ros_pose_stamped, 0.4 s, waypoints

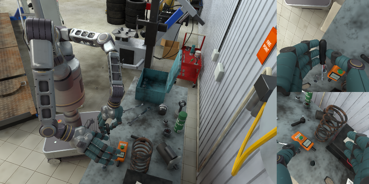R 373 -769 1056, 81 -7 -59, 20 -91 37, 164, tips 0 -98 232, 37 94 235, 0 94 235, -37 95 235. L 378 -530 930, -20 -2 -98, 98 7 -20, 20, tips 0 24 230, 37 -23 234, 0 -24 234, -37 -23 234. Camera 374 -1330 1961, 19 74 -65, 98 -19 7
right_pose: {position: {x: 0.3725, y: -0.7694, z: 1.0564}, orientation: {x: 0.873, y: 0.175, z: 0.438, w: 0.125}}
right_gripper: {position: 0.1640}
right_thumb: {thumb_x: 0.0000, thumb_y: -0.0978, thumb_z: 0.2315}
right_index: {index_x: 0.0368, index_y: 0.0945, index_z: 0.2348}
right_middle: {middle_x: 0.0000, middle_y: 0.0945, middle_z: 0.2348}
right_ring: {ring_x: -0.0368, ring_y: 0.0949, ring_z: 0.2348}
left_pose: {position: {x: 0.3780, y: -0.5299, z: 0.9303}, orientation: {x: -0.677, y: -0.729, z: 0.075, w: 0.067}}
left_gripper: {position: 0.0197}
left_thumb: {thumb_x: 0.0000, thumb_y: 0.0244, thumb_z: 0.2304}
left_index: {index_x: 0.0368, index_y: -0.0234, index_z: 0.2336}
left_middle: {middle_x: 0.0000, middle_y: -0.0236, middle_z: 0.2339}
left_ring: {ring_x: -0.0368, ring_y: -0.0229, ring_z: 0.2341}

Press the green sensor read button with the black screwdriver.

right_pose: {position: {x: 0.3727, y: -0.7692, z: 1.0564}, orientation: {x: 0.873, y: 0.175, z: 0.438, w: 0.125}}
right_gripper: {position: 0.1647}
right_thumb: {thumb_x: 0.0000, thumb_y: -0.0979, thumb_z: 0.2314}
right_index: {index_x: 0.0369, index_y: 0.0955, index_z: 0.2348}
right_middle: {middle_x: 0.0000, middle_y: 0.0955, middle_z: 0.2348}
right_ring: {ring_x: -0.0369, ring_y: 0.0952, ring_z: 0.2348}
left_pose: {position: {x: 0.3985, y: -0.5519, z: 0.9663}, orientation: {x: -0.510, y: -0.826, z: 0.176, w: 0.163}}
left_gripper: {position: 0.0050}
left_thumb: {thumb_x: 0.0000, thumb_y: 0.0036, thumb_z: 0.2211}
left_index: {index_x: 0.0369, index_y: -0.0123, index_z: 0.2295}
left_middle: {middle_x: 0.0000, middle_y: -0.0113, middle_z: 0.2297}
left_ring: {ring_x: -0.0369, ring_y: -0.0108, ring_z: 0.2298}
